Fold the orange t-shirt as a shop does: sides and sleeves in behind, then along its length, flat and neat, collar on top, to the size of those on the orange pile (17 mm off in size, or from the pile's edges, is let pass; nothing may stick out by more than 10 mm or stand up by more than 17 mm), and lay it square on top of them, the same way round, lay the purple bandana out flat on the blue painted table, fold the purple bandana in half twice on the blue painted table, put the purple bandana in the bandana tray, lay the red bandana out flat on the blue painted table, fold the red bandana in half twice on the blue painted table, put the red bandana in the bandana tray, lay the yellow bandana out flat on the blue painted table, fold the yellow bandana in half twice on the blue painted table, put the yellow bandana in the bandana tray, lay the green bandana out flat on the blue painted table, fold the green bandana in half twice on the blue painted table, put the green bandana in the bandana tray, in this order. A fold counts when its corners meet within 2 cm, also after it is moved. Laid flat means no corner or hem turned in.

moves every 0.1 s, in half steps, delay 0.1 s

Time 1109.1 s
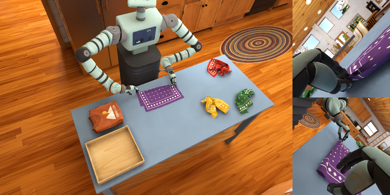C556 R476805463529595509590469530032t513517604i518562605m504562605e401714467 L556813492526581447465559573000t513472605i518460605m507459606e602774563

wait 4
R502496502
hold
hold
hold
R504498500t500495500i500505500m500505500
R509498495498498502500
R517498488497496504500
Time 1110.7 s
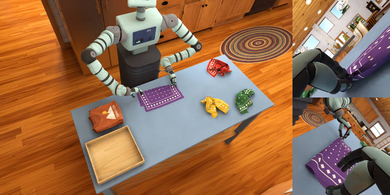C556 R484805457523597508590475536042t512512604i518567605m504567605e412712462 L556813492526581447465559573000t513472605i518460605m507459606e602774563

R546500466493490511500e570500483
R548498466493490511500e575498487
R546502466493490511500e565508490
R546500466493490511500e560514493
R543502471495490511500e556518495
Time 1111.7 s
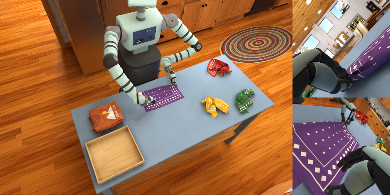C556 R506808439503600502584497554042t512512604i518567605m504567605e444717457 L556813492526581447465559573000t513472605i518460605m507459606e602773563

R506506497
R500510500
R498516502
R498518502
R498518502
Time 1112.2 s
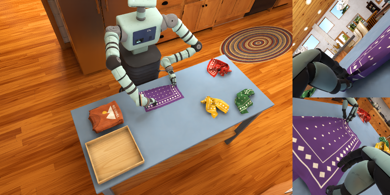C556 R508811438502600501583498555042t512512604i518567605m504567605e447720457 L556813492526581447465559573000t513472605i518460605m507459606e602773563

R498518502
R498512502
R498508502
hold
hold
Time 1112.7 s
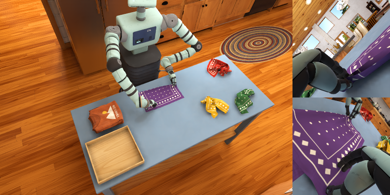C556 R508816438502600501583498555042t512512604i518567605m504567605e448724457 L556813492526581447465559573000t513472605i518460605m507459606e602773563

hold
hold
hold
hold
R498498500
hold
Rt500499501
hold
hold
R498498502t500497500i500501500m500501500
hold
R498500502
Rm500501500
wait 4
Rt501498500
R498500502
hold
hold
Rm500499500
Rt500504500i500495500m500495500
Rt500505500
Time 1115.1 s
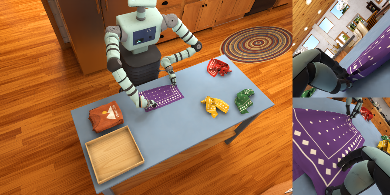C556 R508816438502600501584498555045t513510605i518567605m504568605e448724457 L556813492526581447465559573000t513472605i518460605m507459606e602773563

Ri500495500m500495500
Rt500505500i500495500m500495500
Rt500505500i500495500m500495500
Ri500495500m500495500
Rt500505500i500495500m500495500
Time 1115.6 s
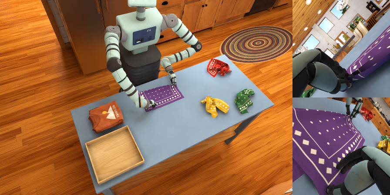C556 R508816438502600501584498555034t512514605i518560605m504560605e448724457 L556813492526581447465559573000t513472605i518460605m507459606e602773563

Rt500505500i500495500m500495500
Rt500505500i500495500m500495500
Rt500506500i500495500m500495500
Rt500506500i500495500m500495500
Rt500506500i500495500m500495500
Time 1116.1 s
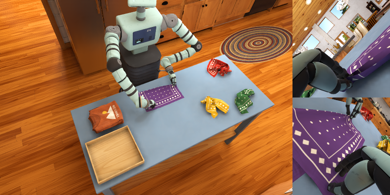C556 R508816438502600501584498555022t512518605i518553605m504553605e448724457 L556813492526581447465559573000t513472605i518460605m507459606e602773563

Rt501507500i500495500m500495500
Rt501507500i500495500m500494500
Rt501507500i500494500m500494500
Rt500507500i500494500m500494500
Rt500507499i500494499m500494499
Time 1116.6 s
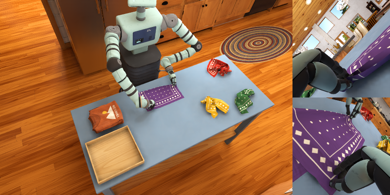C556 R508816438502600501584498555007t513526605i518546606m504545606e448724457 L556813492526581447465559573000t513472605i518460605m507459606e602773563

Rt500507499i500494498m500494499
R500498502t500507499
R500498502
R498500502t500507500m500499500
R498500502t501508499
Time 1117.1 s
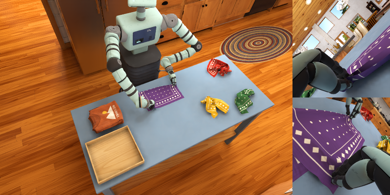C556 R508816438502600501584498555000t512531605i518539604m504539605e448724457 L556813492526581447465559573000t513472605i518460605m507459606e602773563

Rt501509499
Rt501508498i500497499m500498499
Rt502512496i499495498m500497498
R500500502t502516495i499493497m500495498
hold
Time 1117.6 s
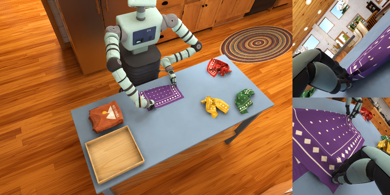C556 R508816438502600501584498555000t512534606i518539605m503539606e448724457 L556813492526581447465559573000t513472605i518460605m507459606e602773563

Rm501496498
R498498502
hold
hold
R498500502
hold
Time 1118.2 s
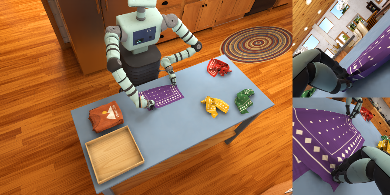C556 R508816438502600501584498555000t512537605i520540605m504538605e448724457 L556813492526581447465559573000t513472605i518460605m507459606e602773563

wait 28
R498494502
R498488502t501505498i498496498m500502499
R498482502t501495499i499505500m500509500
R496476502t501490500i498508500m500512501
R496472500i498508500m500510501
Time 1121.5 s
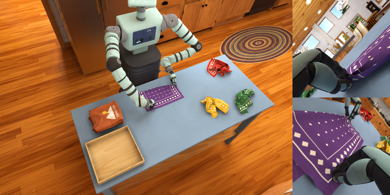C556 R507814438502600501584498555000t513535605i519543605m503543605e447723457 L556813492526581447465559573000t513472605i518460605m507459606e602773563

R498472500t500492500i499509500m500508500
R498478500
R498482502t500500499i500502500m500501499
R500488504t500495500i500505501m500505500
R502492504t500490500i500510500m500510500
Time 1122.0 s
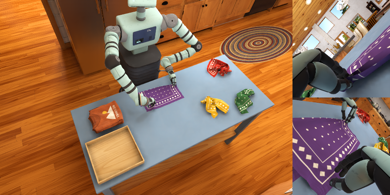C556 R507808438502600501584498555013t513527604i518552605m503552605e446718457 L556813492526581447465559573000t513472605i518460605m507459606e602773563

R505492505498502500500t500485500i500515500m500513500
R507492507m500511500
R509492509500502502500i500507500m500507500
R511494511500502502500
R511496511
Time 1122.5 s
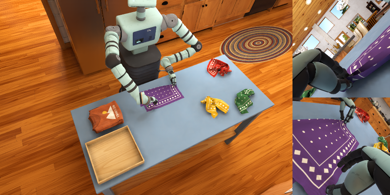C556 R509807439501600501584499554042t513512604i518567605m503566605e447716458 L556813492526581447465559573000t513472605i518460605m507459606e602773563

R511496511498502500500
R509494509498504500500
R507494507
R505496507
R505496505500502502500
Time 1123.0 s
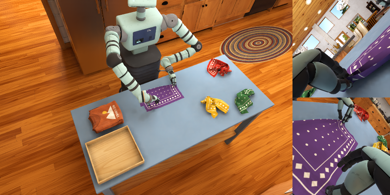C556 R512807441501600500585500552043t513512604i518567605m503567605e448715458 L556813492526581447465559573000t513472605i518460605m507459606e602773563

hold
R498498502500500500500
hold
hold
R500500500t500497500i500502500m500502500
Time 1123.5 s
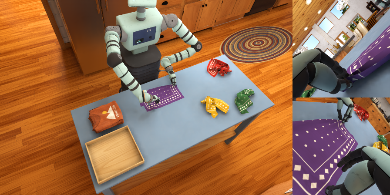C556 R512807441500600500586500551043t513512604i518567605m503567605e449715458 L556813492526581447465559573000t513472605i518460605m507459606e602773563

R500502500t500494500i500505500m500505500
R500506500500502500500t500495500m500505500
R500510500
R500512498500504500500
R500514498
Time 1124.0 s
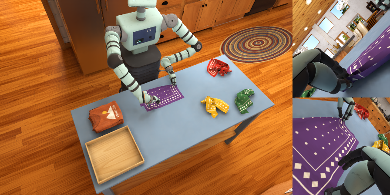C556 R513809441500600500586500550052t513507604i518572605m503572605e450716458 L556813492526581447465559573000t513472605i518460605m507459606e602773563

R500516498498504500500
R500514498
R500512500500504500500
R500512500
R500508500
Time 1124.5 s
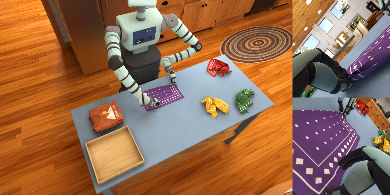C556 R513814440499600500588501547053t513507604i518572605m503572605e450720458 L556813492526581447465559573000t513472605i518460605m507459606e602773563

R500502500
hold
R498498502
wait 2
R498498502500502500500
hold
